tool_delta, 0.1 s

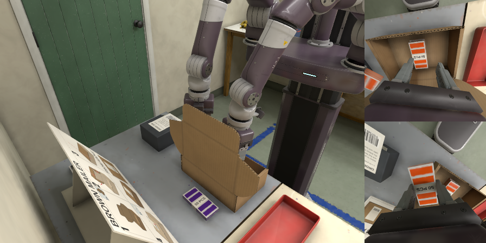R 42 505 691, 0 100 0, 99 0 -11, 51. L 137 530 566, -8 100 -1, 40 3 -92, 58. Base. Camera 643, -2 57 82, 100 3 0

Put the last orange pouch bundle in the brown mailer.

R475519509500499519491 L495521470502497519500 B500500500
